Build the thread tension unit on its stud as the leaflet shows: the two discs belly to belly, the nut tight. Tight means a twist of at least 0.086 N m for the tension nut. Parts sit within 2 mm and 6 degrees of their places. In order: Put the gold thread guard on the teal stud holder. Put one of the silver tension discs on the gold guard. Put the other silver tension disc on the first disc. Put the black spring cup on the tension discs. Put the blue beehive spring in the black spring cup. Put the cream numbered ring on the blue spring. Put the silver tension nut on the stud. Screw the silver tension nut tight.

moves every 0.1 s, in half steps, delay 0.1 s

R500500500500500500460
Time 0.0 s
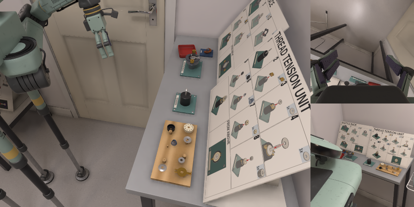C544 R454611441523596486485518597120e366593481

R503500492500502500460
R512498480499502498460
R525498458500504496460
R538496432502508493460
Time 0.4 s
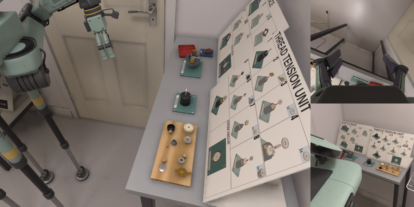C544 R456611438524596485486519597104e367593481

R548496409500512489460
R558494394499514487460
R562492388501514487460
R561494386501514487460
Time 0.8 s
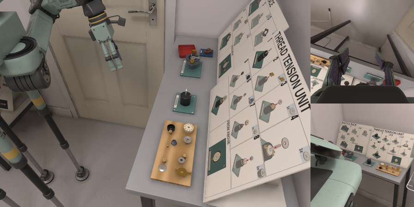C544 R467610417529594484496518598068e382585483

R562494384501516487500
R562492384501516485500e615450471
R562492388501514485500e631478467
R562492388501514485500e648502460
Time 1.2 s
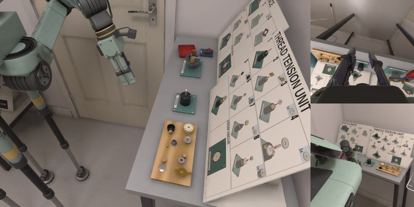C544 R481609392536591482509515598032e407572478

R563494386501514485500e644506447
R563492386501514485500e633504434
R563492386503512486500e631510422
R563492386503512486500e616506412
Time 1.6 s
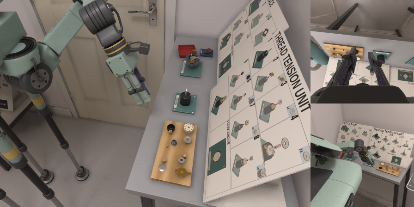C544 R494607368543588480521512597032e437571467

R560494389505514490500e605512406
R557496397508512499500e594510399
R552500407511510511500e579500393
R545504416515510522500
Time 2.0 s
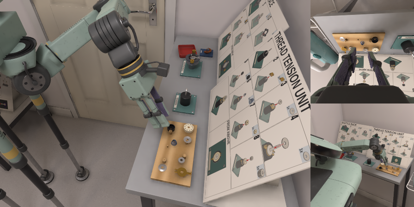C544 R508606342541589481530506595032e465572440

R541504424518510530500
R539504429519510533500
R537508430519510533500
R532514434517510532500
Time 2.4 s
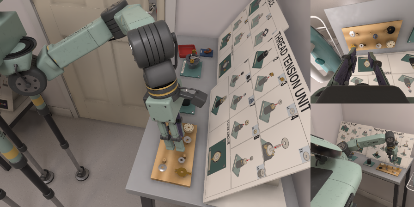C544 R516607328519598491536501593032e473571419

R525528448513508527500
R520544462510504520500
R514546480505502509500e506516461
R505536492
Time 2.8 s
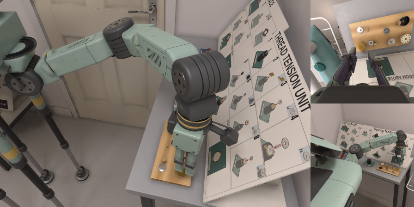C544 R521614317500600500541500591032e478574396

R502520499500500500500
R500508500
hold
hold
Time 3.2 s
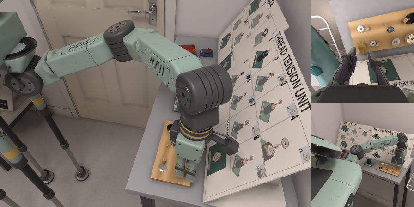C544 R521618317500600500541500591032e479576394

R501500502500500500497
R497504503
R493512503
R493520503
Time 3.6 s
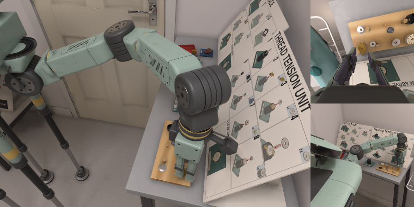C544 R520619317500600500541500591032e479576395

R495524504
R497522503
R498518501
R500510500
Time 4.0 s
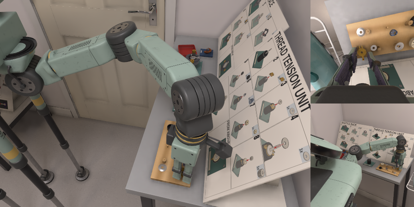C544 R519623318500600500541500591029e480578397

hold
hold
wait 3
R500500500500500500488
hold
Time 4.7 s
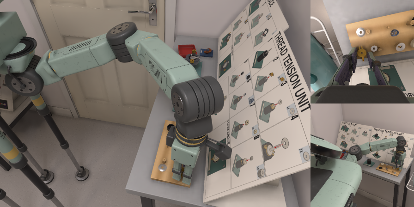C544 R519624318500600500541500591029e480579397

hold
hold
hold
hold
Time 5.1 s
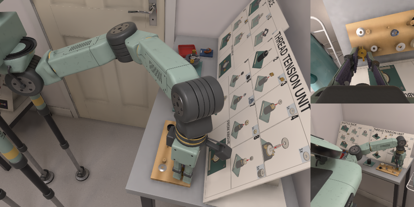C544 R519624318500600500541500591024e480579397

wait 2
R500490500
R500474500
R501452502500504500500
R501436508500512500500
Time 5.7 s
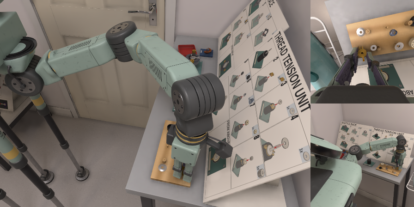C544 R519622318500600500541500591024e479577397

R501438519500526500500
R503452531500538500500
R506472543500552500500
R505490552500564500500
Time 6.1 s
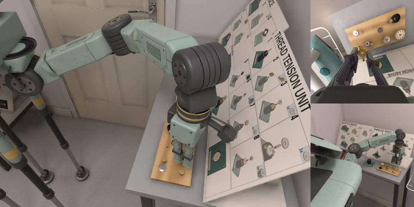C544 R520608323500600500561500579024e477572400

R504500554500570500500
R506500555500572500500
R506500554500570500500
R504500554503570501500
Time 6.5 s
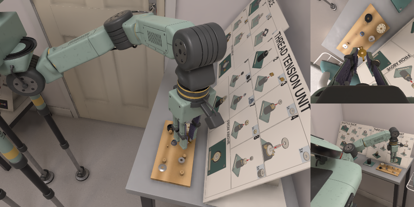C544 R521608333500600499590500544024e477574408

R504500554503570501500
R506500554500572500500e491502544
R506500555500572500500e486492546
R506500555500572500500
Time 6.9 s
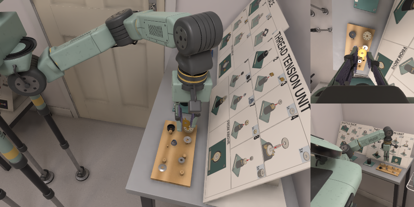C544 R522608345500600500600500491024e476576418

R506500555500572500500
R506500555501572502500e485500538
R504500554503570501500e480490538
R504500554502572499500e483498539
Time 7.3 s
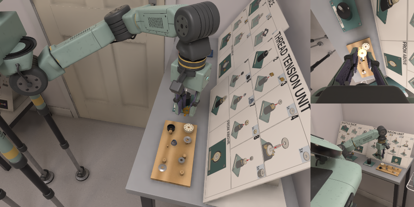C544 R523608359500600500576500435024e472575429

R506500554500570500500e485508538
R506500554501570502500e479492534
R504500556501572502500e479494534
R504500554500570500500
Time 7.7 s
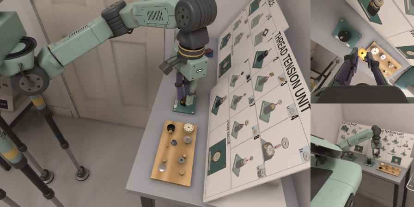C544 R524608370500600500538500408024e469575435

R506502555500572500500e481502533
R506500554500570500500e477490530
R505500545502560499500e482498526
R503504535502546499500e490508519
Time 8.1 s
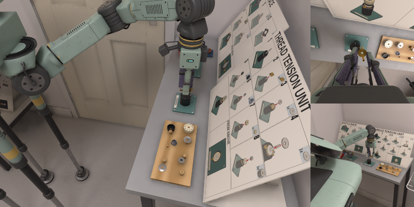C544 R525608382500600500485500401024e465575442

R502510523500530500500
R502510512500516500500
R501506504
R500504500500502500500
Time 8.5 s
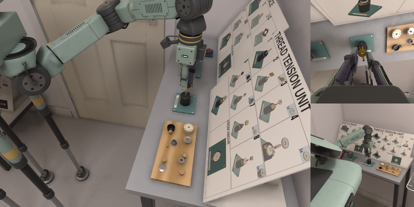C544 R526609387500600500462500408024e463577446

hold
hold
hold
R500504500
R499508498500502500500
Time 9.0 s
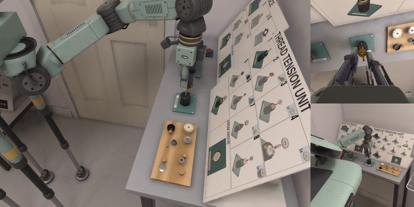C544 R526610387500600500461500408024e463577446

R500510500
R500510500
R500510500
R500510500
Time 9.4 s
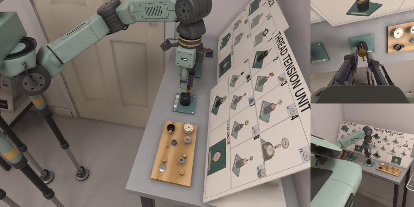C544 R526612387500600500460500408024e463579446

R500510500
R500510500
hold
R500502500
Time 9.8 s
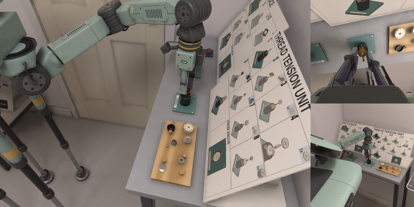C544 R526614387500600500460500408024e463579447

hold
hold
R500508500
R500516500
R500520500
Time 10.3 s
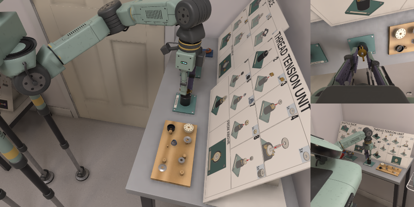C544 R526615387500600500460500408024e463580447

R500518500
R500512500
hold
hold
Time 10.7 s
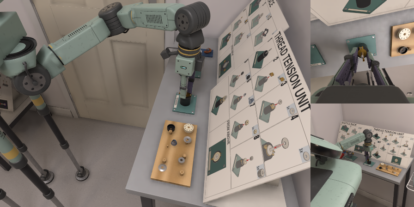C544 R526619387500600500460500408024e463582448

hold
R500500500500500500510
R500500500500500500508
hold
hold
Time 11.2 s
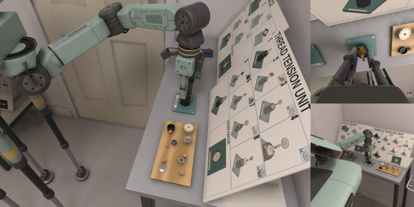C544 R526619387500600500460500408032e463582448

hold
hold
R500488500
R500476500
R500458500
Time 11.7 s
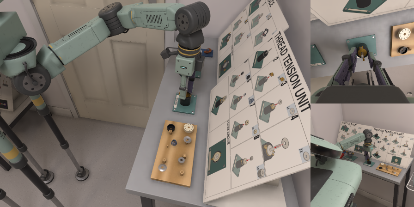C544 R526617387500600500460500408032e463581447

R499450498500500500497
R496460489500496500500
R494478474500492500500
R486492447500486500500
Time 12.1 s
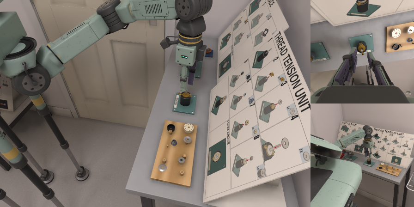C544 R526609386500600500461500408029e463577445

R479500422500480500500
R475504400500474500500
R471504385500468500500
R467504380500466500500
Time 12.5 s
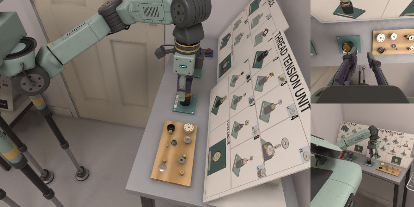C544 R522608370500600500475500403029e467574437

R466504378500468500500
R467510382500468500500
R471520391498470501500
R479536412498476501500
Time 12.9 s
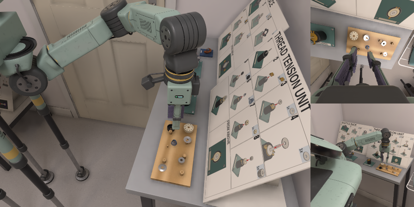C544 R514609344500600501499501400029e473571421

R484548436497482499500
R491542465497490499500
R497528486
R499514498
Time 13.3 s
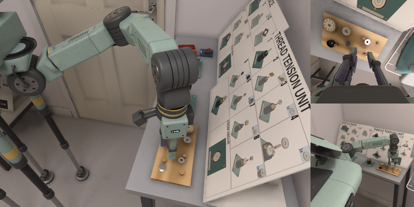C544 R510618329500600500513500401029e476573411

R500504500500500500500
hold
hold
R500502500500492500500
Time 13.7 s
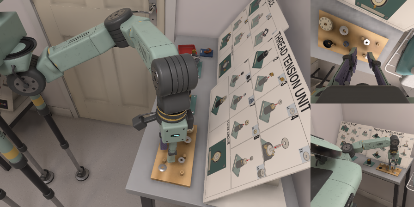C544 R510620329500600500514500401029e477574411

R499502498500484500500
R496504495500470500500
R493506492500454500500e495484498
R492508490500442500500
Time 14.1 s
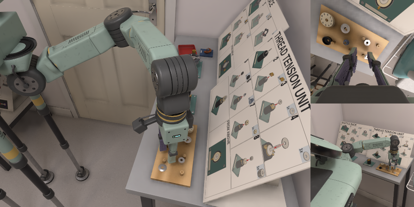C544 R510621328500600500531500405029e476572411

R491510488501434502500
R491512488501428502500e506514493
R491510488500428500500e507514495
R491510488500430500500
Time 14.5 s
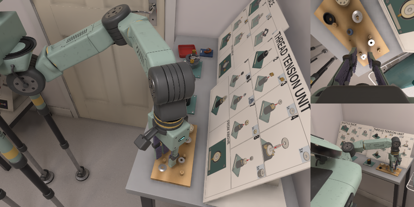C544 R508622326499600500568501427029e476572410

R491508488501434502500
R491508488501440502500e500498494
R493508492500452500500e507516495
R496506495500468500500e506518500
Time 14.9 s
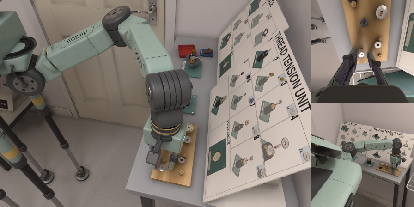C544 R506624323498600500595502469029e476572408

R497506497500482500500
R499508498
R500510500
hold
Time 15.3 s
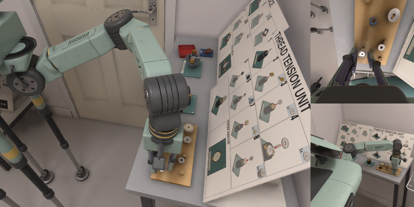C544 R505626323499600500599502485029e477574408

R500502500
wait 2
R498502501
R496502501
R490502502
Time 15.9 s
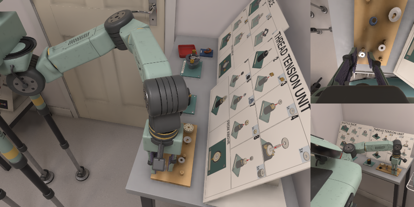C544 R505627323499600500599501484029e477574408

R486502503
R480502503
R478502504
R480502503
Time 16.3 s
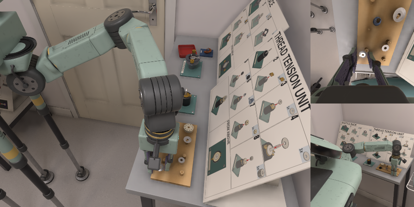C544 R502627323499600500599501484029e477573410

R488502502
R494502500
hold
hold
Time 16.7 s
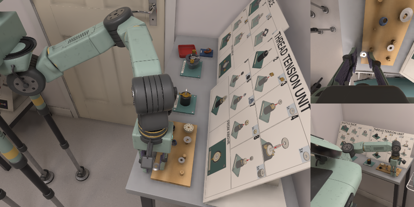C544 R500626324499600500599501484029e477573411

hold
hold
R500492500
R500480500
R500468500
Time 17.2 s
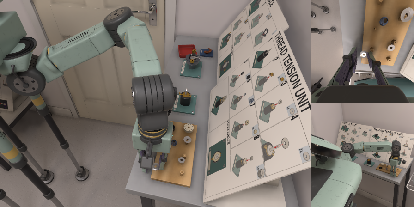C544 R500626324499600500599501484029e476573410

R499466503500502500500
R496478512500508500500
R493490526500514500500
R491498531500516500500
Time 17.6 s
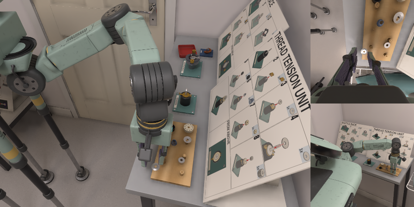C544 R499620325499600500598501482029e475570411

R490502530499514498500
R494510517500508500500
R498518505
R500526500
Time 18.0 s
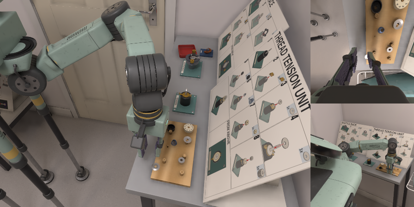C544 R497620331499600500596501472029e474571417

R500530500
R500524500
R500516500
hold
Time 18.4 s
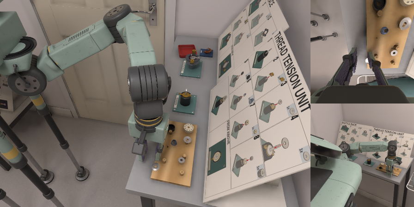C544 R497626331499600500596501472029e475574418

hold
R499502496
R498502494
R496502489
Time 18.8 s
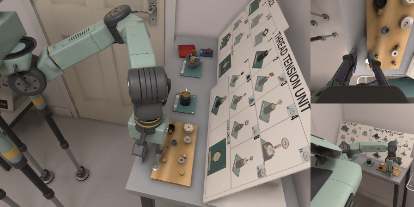C544 R497627330499600500596501472029e475574417

R494502485
R494502479500500500500
R495502476
R495502476
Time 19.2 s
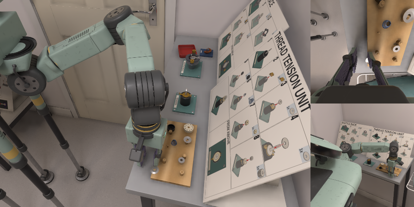C544 R496627326499600500596501472029e476573413

R495502482
R498502488
R500502494
R499502496
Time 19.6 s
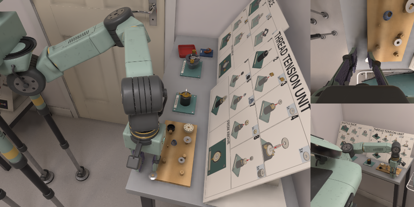C544 R495627323499600500596501472029e477573411

hold
R499502498
R499502498500500500500
R500502500
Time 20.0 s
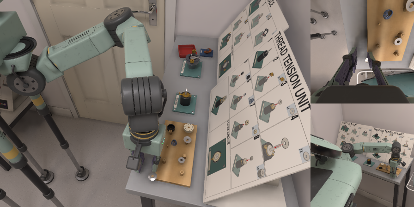C544 R495627323499600500596501473029e477573411

hold
hold
R500496500
R500492500500502500500
R502490493500510500500
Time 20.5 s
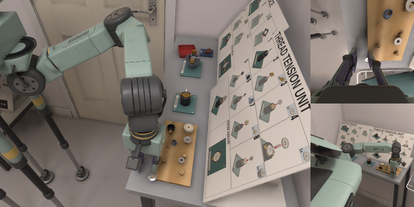C544 R495626323499600500596501472029e477573411

R505494485500520500500
R508498471500536500500
R509500462499548498500
R507502469499542498500
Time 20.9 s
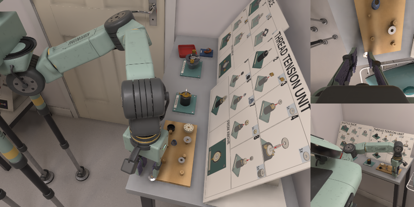C544 R497625318500600500589501454029e477574407

R505506479500528500500
R503510490500514500500
R499512498
R500510500
